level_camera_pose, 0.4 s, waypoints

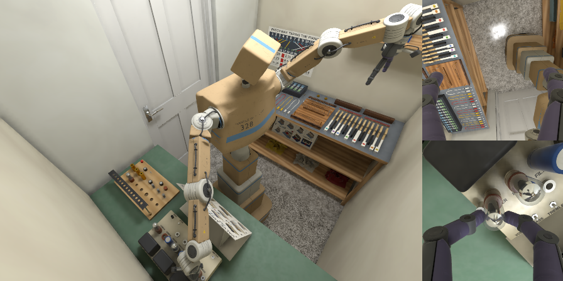R -146 1077 172, -1 100 3, -9 -3 100, 21, tips 0 -17 144, 0 21 145. L 700 532 816, 0 100 0, -79 0 -61, 126, tips 0 75 146, 0 -74 147. Base. Camera 1227, -5 74 67, 100 7 0
R464769293499600503491497600021t500500500i500500500 L675633454500600500421500439126t500500500i500500500 B500500500

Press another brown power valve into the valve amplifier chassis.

R463770293499600503491497600002 L675633453
